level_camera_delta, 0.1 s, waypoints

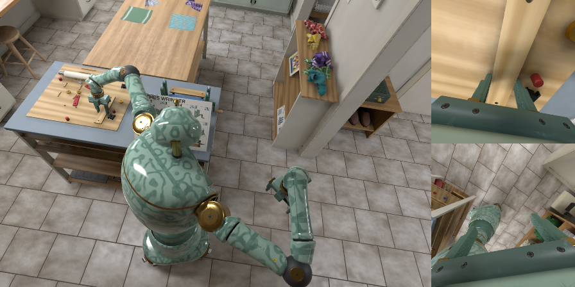R 344 946 345, 1 100 0, 61 0 -79, 110. L -589 1195 963, -3 98 -18, 99 0 -15, 45. Base. Camera 1219, 7 84 54, 100 -9 0

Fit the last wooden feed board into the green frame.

R501501500500500501500 L500450500500500499490 B500500500
